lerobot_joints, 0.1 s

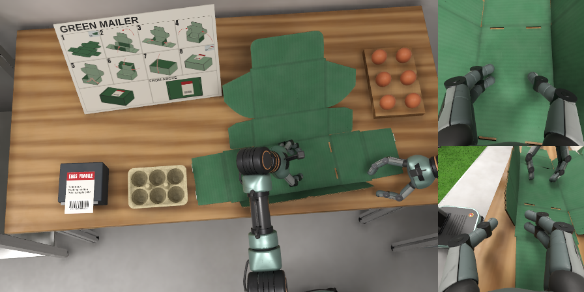R joints 19 28 90 84 -99 5, 510 -211 55, 4 82 -58, 98 7 17, 45, tips 0 -31 145, 12 31 147, -12 31 147. L joints 39 -13 68 26 -97 9, 615 -10 26, 6 -60 -79, -99 4 -11, 56, tips 0 38 146, 12 -36 147, -12 -36 147. Torso joints 620. Base. Camera 330 278 1322, 28 -6 -96, -20 -98 0
{"right_j1.pos": 19.5, "right_j2.pos": 27.8, "right_j3.pos": 89.8, "right_j4.pos": 83.5, "right_j5.pos": -99.0, "right_j6.pos": 5.4, "right_grip.pos": 36, "right_thumb_x.pos": 0.0, "right_thumb_y.pos": -31.3, "right_thumb_z.pos": 145.0, "right_index_x.pos": 11.5, "right_index_y.pos": 30.9, "right_index_z.pos": 146.9, "right_middle_x.pos": -11.5, "right_middle_y.pos": 30.5, "right_middle_z.pos": 146.7, "left_j1.pos": 39.1, "left_j2.pos": -13.0, "left_j3.pos": 68.1, "left_j4.pos": 26.5, "left_j5.pos": -97.5, "left_j6.pos": 8.7, "left_grip.pos": 45, "left_thumb_x.pos": 0.0, "left_thumb_y.pos": 37.5, "left_thumb_z.pos": 145.5, "left_index_x.pos": 11.5, "left_index_y.pos": -35.9, "left_index_z.pos": 146.8, "left_middle_x.pos": -11.5, "left_middle_y.pos": -35.8, "left_middle_z.pos": 146.6, "t1.pos": 620.1, "forward.pos": 0.0, "left.pos": 0.0, "turn_left.pos": 0.0}

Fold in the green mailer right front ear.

{"right_j1.pos": 20.5, "right_j2.pos": 25.4, "right_j3.pos": 87.5, "right_j4.pos": 80.9, "right_j5.pos": -99.3, "right_j6.pos": 4.1, "right_grip.pos": 36, "right_thumb_x.pos": 0.0, "right_thumb_y.pos": -31.6, "right_thumb_z.pos": 145.1, "right_index_x.pos": 11.5, "right_index_y.pos": 31.1, "right_index_z.pos": 146.2, "right_middle_x.pos": -11.5, "right_middle_y.pos": 30.6, "right_middle_z.pos": 146.6, "left_j1.pos": 38.6, "left_j2.pos": -12.6, "left_j3.pos": 65.8, "left_j4.pos": 26.6, "left_j5.pos": -95.2, "left_j6.pos": 7.4, "left_grip.pos": 45, "left_thumb_x.pos": 0.0, "left_thumb_y.pos": 37.2, "left_thumb_z.pos": 145.5, "left_index_x.pos": 11.5, "left_index_y.pos": -36.2, "left_index_z.pos": 146.8, "left_middle_x.pos": -11.5, "left_middle_y.pos": -36.2, "left_middle_z.pos": 146.9, "t1.pos": 620.0, "forward.pos": 0.2, "left.pos": 0.0, "turn_left.pos": 0.0}
